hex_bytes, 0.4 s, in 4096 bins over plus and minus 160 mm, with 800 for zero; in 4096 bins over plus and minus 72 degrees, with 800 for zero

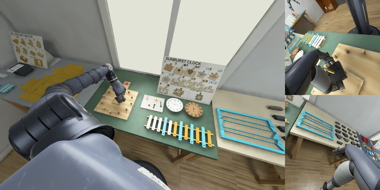R 563 462 -145, 0 100 0, 63 0 78, 96, tips 15 -12 123, 21 106 124, 4 106 125, -13 107 122, -28 104 102. L -169 633 474, 0 100 1, -66 0 75, 51, tips 16 -13 124, 24 -78 126, 7 -78 125, -10 -43 56, -22 -42 51. Base. Head 39 52. Camera 704, 0 78 62, 100 0 0

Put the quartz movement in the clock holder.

8008008008008008000008008008008008008008008008008008008008008008008599098328047FEBC89F7800800800800800800800800800800800800800800800800800800800800
